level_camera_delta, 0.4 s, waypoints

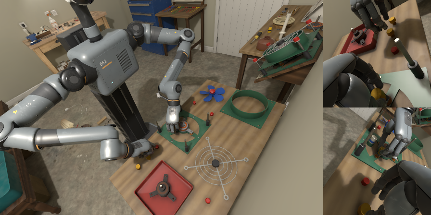R -216 663 333, 0 100 -1, 80 0 60, 30, tips 17 24 124, 26 70 124, 6 70 124, -13 40 66. L -75 682 484, 1 100 1, 21 -1 98, 18, tips 17 -32 122, 25 -65 123, 6 -67 123, -13 -40 65. Base. Camera 731, -15 72 68, 98 20 0

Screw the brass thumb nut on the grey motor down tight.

R499500500500500500501t500500500i500500500m500500500r500500500 L500500498499403499517t500512503i501494502m500496501r500500501 B500500500
